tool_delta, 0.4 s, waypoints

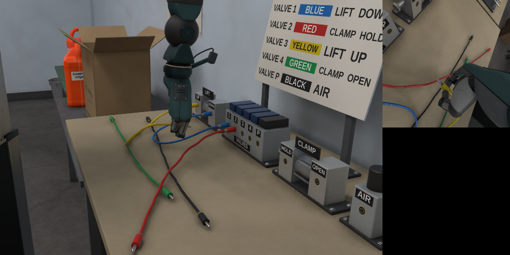R -34 313 924, -18 81 56, 8 58 -81, 1, tips 17 36 105, 19 58 107, 6 45 63. Base. Camera 406, 0 32 95, 100 -1 0

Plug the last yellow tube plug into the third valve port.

R538479525501491472499t504517491i503483490m500500500
